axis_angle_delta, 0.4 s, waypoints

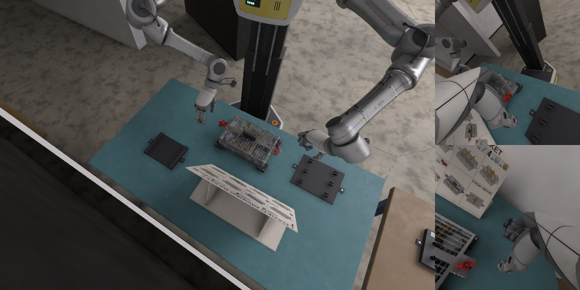R 542 -90 992, 0 0 -100, 97 -23 0, 59, tips 12 13 134, 25 88 136, 7 89 136, -11 44 71. L 572 373 1041, 0 0 -100, 61 79 0, 59, tips 12 -13 134, 25 -89 135, 7 -89 135, -11 -43 71. Base. Camera 1093 223 1843, -44 -22 -87, -39 92 -3

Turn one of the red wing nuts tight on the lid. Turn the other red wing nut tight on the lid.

done
